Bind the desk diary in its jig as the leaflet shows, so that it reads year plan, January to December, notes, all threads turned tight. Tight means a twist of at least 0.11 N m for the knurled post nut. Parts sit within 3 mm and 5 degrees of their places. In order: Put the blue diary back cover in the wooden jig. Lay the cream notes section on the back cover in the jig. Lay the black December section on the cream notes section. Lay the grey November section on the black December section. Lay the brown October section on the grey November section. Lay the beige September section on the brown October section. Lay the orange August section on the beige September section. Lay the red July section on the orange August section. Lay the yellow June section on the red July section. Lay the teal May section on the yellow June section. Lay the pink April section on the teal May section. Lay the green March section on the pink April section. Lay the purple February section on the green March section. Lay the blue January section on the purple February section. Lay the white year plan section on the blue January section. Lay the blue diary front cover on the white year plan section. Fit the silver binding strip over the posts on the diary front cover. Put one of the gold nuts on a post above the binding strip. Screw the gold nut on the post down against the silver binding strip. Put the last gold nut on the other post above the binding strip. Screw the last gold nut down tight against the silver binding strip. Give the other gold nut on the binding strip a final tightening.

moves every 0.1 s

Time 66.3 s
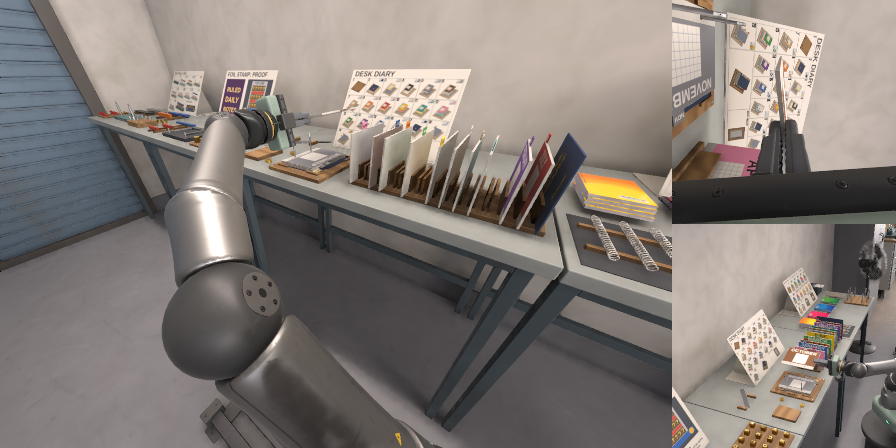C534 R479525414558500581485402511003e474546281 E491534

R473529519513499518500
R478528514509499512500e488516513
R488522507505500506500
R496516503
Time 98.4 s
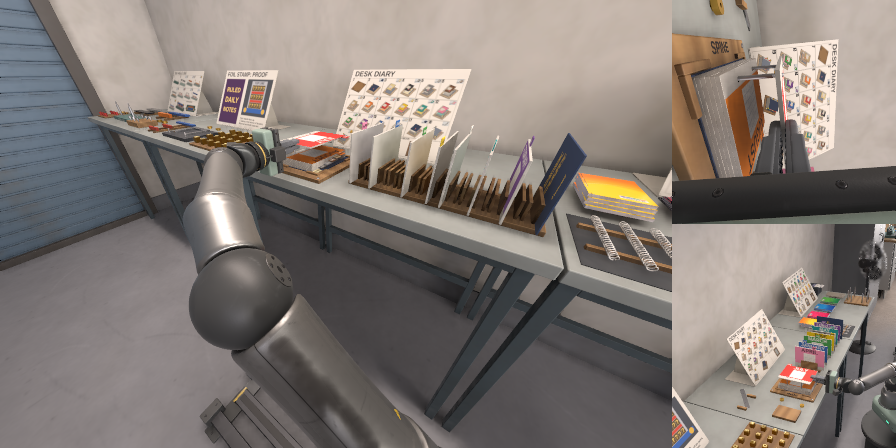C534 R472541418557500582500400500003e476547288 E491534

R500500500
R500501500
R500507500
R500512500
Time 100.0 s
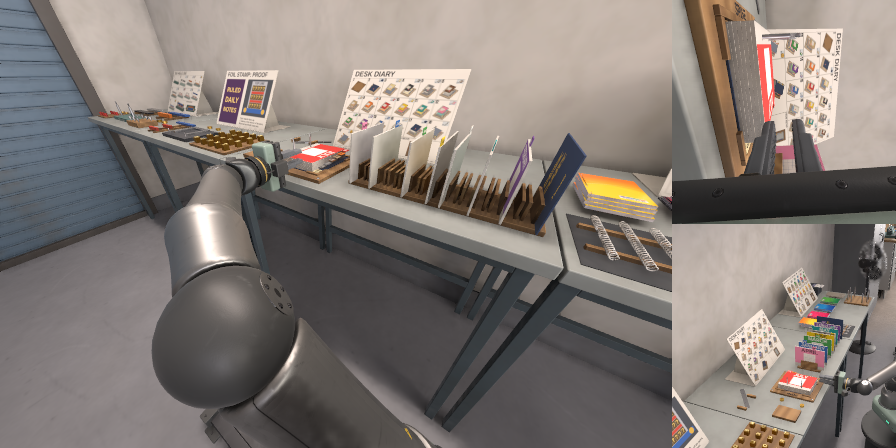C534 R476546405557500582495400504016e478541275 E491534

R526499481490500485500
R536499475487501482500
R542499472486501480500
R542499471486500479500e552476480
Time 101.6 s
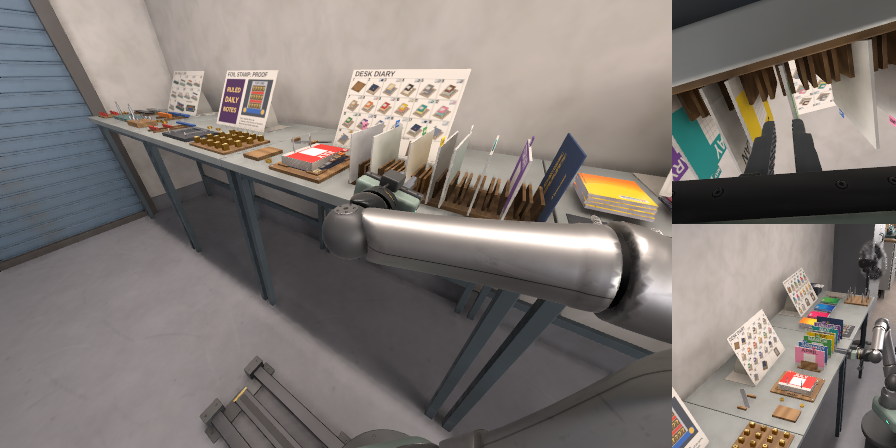C534 R538545362557500582419481556016e581536266 E491534

R530498479491501486500e529518480
R519499487494501491500
R509499494
R503500498499501499500
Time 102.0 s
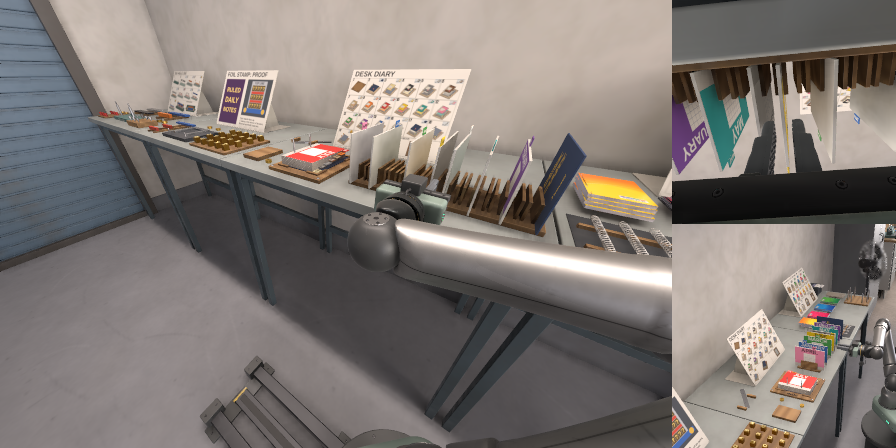C534 R547544355557500582418499557016e590542259 E491534

hold
R500500500500500500500
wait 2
R507500510
R513500518
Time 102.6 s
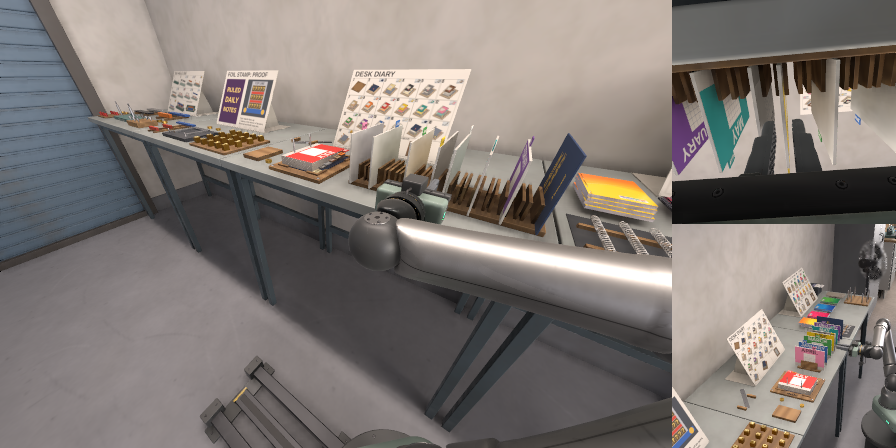C534 R548544357558500582418500558016e590542259 E491534

R512500518e503502504
R508500513
R505500507
hold
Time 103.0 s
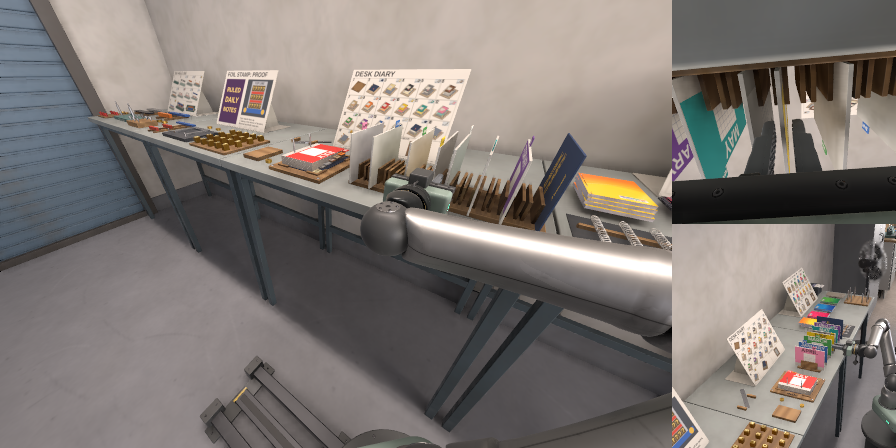C534 R552544363558500582418500558016e591542260 E491534

hold
R500500500500500500484
hold
hold
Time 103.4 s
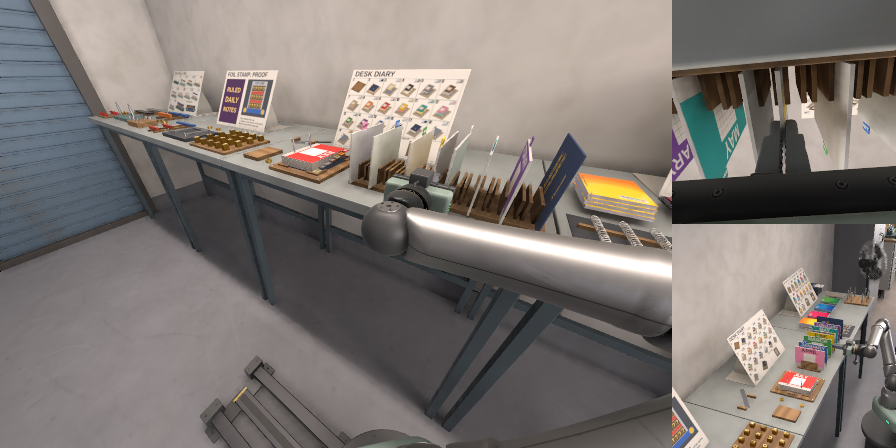C534 R552544363558500582418500558003e591543260 E491534

hold
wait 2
R500486500
R500470500e498499499
R499455500e497498500
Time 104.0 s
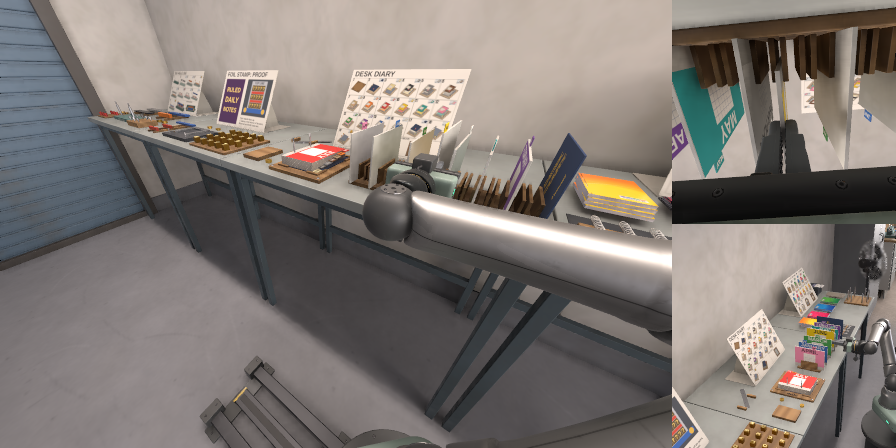C534 R552538363558501582418500558003e590542260 E491534

R499443500e493495501
R498437500502500502500e489491503
R496439503505500505500e483488507
R484448510508500509500e474484513
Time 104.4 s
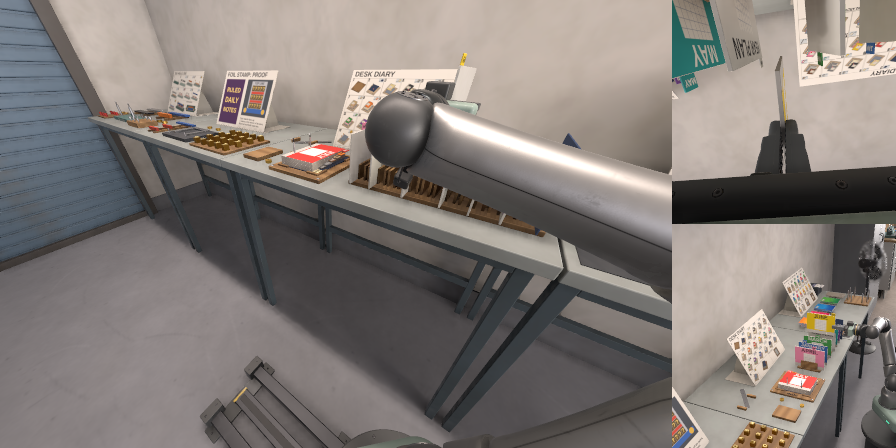C534 R551512363558501582418495558003e585539262 E491534

R472460519510500513500
R461480527512500516500
R455499531514500518500
R452510532515500519500e451484516
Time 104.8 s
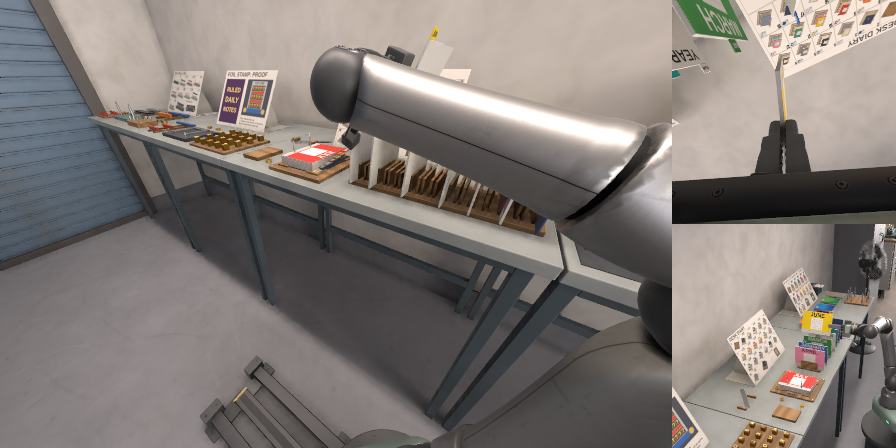C534 R533503376558501581425462554003e566529269 E491534

R454514531515500519500
R457514530514499519500
R460514528513499519500
R465512523512499518500
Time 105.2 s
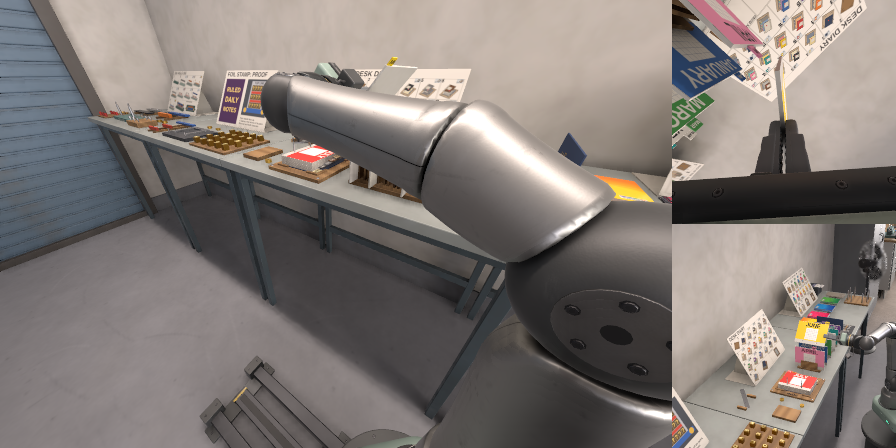C534 R515508389558501582440432543003e539524270 E491534

R469509519511500515500e419501481
R473508519510500514500e427508491
R470512523511500515500e435514505
R463513527513500518500e438520516
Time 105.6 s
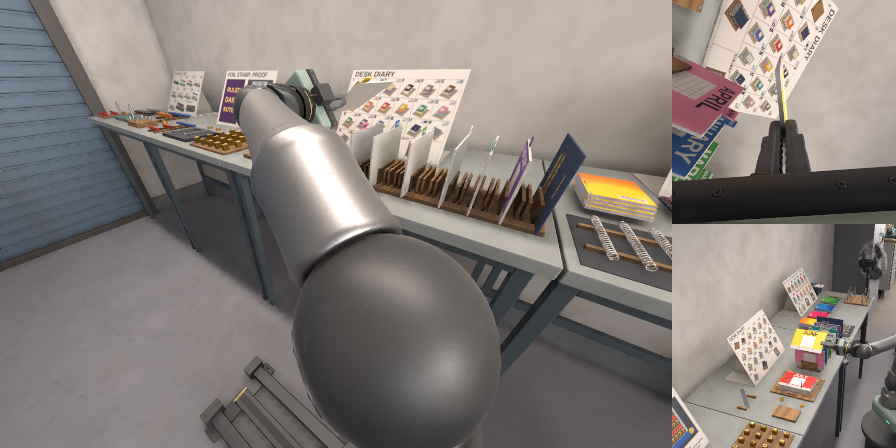C534 R501512398558500582459414529003e506527267 E491534

R457516531514500520500e442525526
R455517533514500520500e450529532
R455521533513500519500
R457527532512500517500
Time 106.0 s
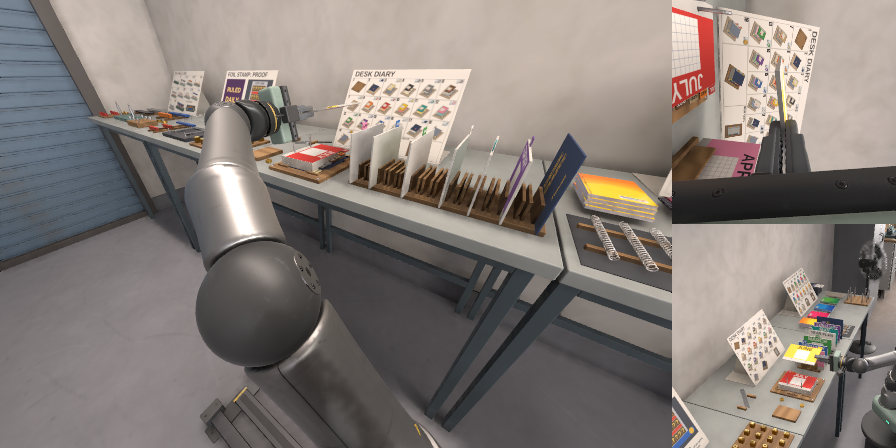C534 R481521412558501581487401511003e484539281 E491534

R464532527511499514500
R475535518508499510500
R486532509505500506500
R495524504e489509498
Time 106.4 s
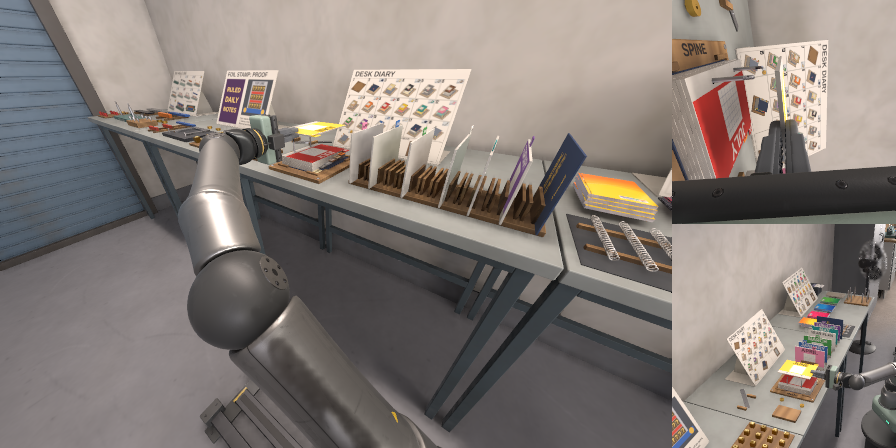C534 R472533418558500582500400500003e474549289 E491534

R499514501
R500507500
hold
hold
hold
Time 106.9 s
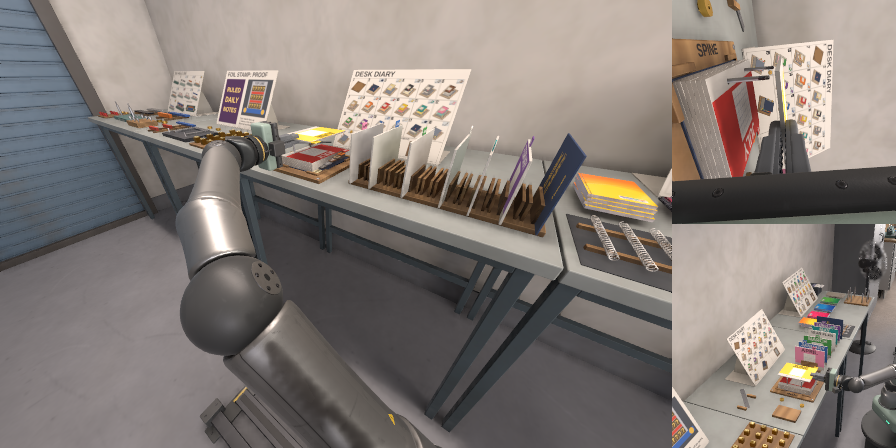C534 R472538419558500582500400500003e472550288 E491534

R501501500
R501503500
R501505499
R500506499
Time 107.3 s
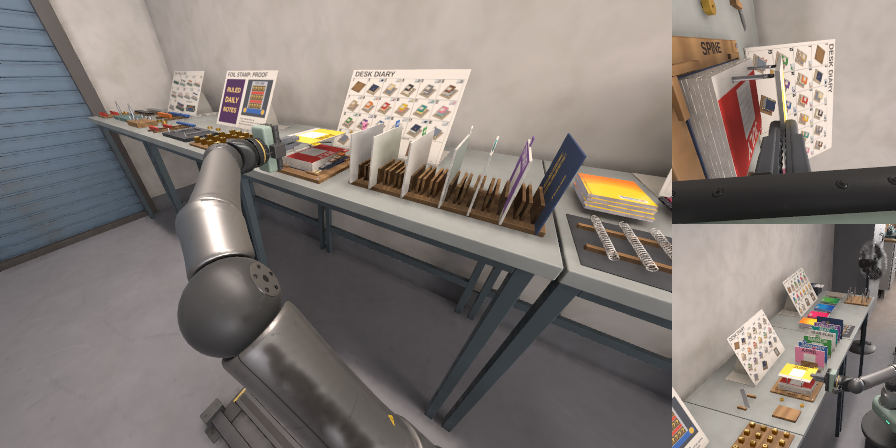C534 R472539419558500582500400500003e472550288 E491534

R500507500
R500507501
R500505500500500500500
hold
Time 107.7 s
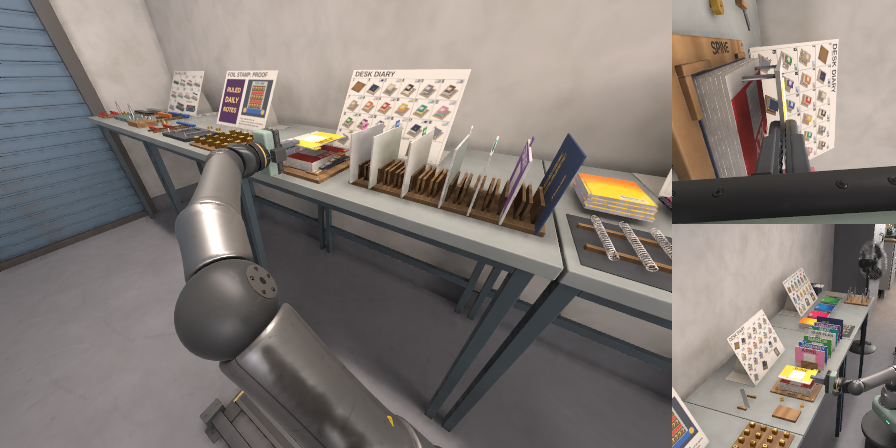C534 R472542419558500582500400500003e472550287 E491534

hold
hold
R500505500
R500511500
R500512500
